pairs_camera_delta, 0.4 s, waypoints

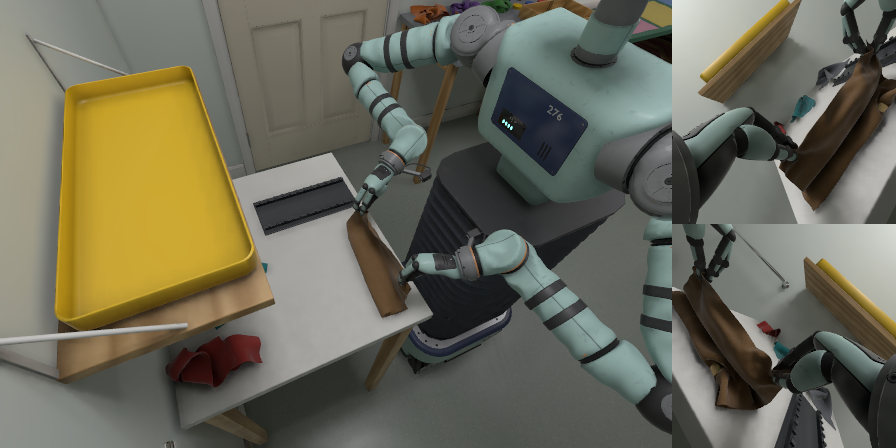R 65 -33 813, -37 79 49, -60 20 -77, 0, tips 11 36 103, 16 44 105, 3 44 104. L 142 113 702, -51 53 68, 86 27 43, 0, tips 11 -34 106, 19 -41 105, 4 -41 107. Base. Camera 709, 3 -59 -80

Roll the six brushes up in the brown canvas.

R: position x=-5 y=+0 z=-4 rotation rx=+0.9 ry=+1.2 rz=+0.4 thumb thumb_x=+3 thumb_y=+14 thumb_z=-6 index index_x=+0 index_y=-10 index_z=-4 middle middle_x=+0 middle_y=-4 middle_z=-2 | L: position x=-5 y=+0 z=-4 rotation rx=+0.1 ry=+0.4 rz=-1.5 thumb thumb_x=+2 thumb_y=-14 thumb_z=-4 index index_x=-2 index_y=+8 index_z=-3 middle middle_x=+0 middle_y=+6 middle_z=-3 | base forward=+0 left=+0 turn_left=+0.0
